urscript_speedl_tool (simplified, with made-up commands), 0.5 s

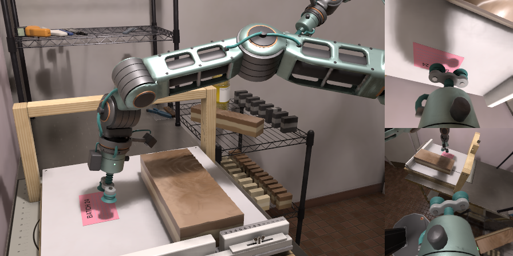R 283 154 1089, -67 59 -45, -71 -33 62, 40. L -187 420 693, -21 98 -8, 39 1 -92, 40. Camera 537, 0 36 93, 100 0 0

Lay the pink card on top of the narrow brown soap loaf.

right: speedl(in_tool([0.000, 0.000, 0.000, 0.00, 0.00, 0.00]), a=5)
right: rq_move(0)
left: speedl(in_tool([-0.004, -0.004, 0.015, -0.01, 0.02, 0.08]), a=5)
left: rq_move(0)
